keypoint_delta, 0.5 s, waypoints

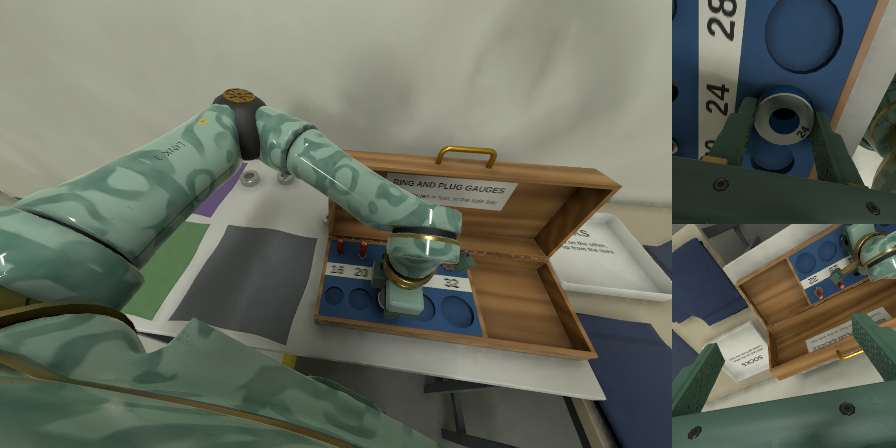R 268 -20 49, 4 99 12, -92 -1 39, 110. L 103 422 153, 1 100 0, -14 0 -99, 46. Base. Head 23 52. Camera 480, 0 78 62, 100 0 0

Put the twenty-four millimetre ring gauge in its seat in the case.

R500500500 L500505500501499510498499490 E500501
